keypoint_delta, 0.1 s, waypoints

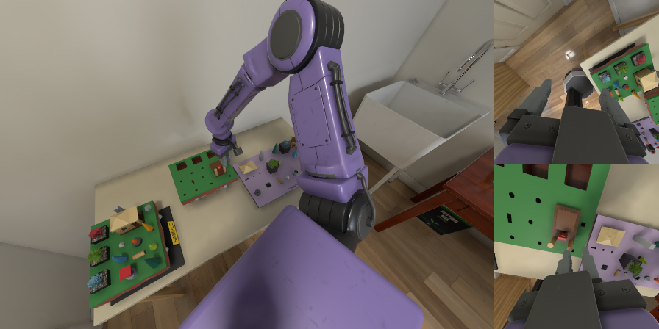R -89 553 438, 0 100 0, 60 0 80, 22. L -523 377 -106, 0 100 0, 26 0 97, 94. Base. Head -45 53. Camera 718, 0 80 60, 100 0 0

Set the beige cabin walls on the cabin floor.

R534490523493501508509501492 L500500501500500499500500499 B499500500 E504500
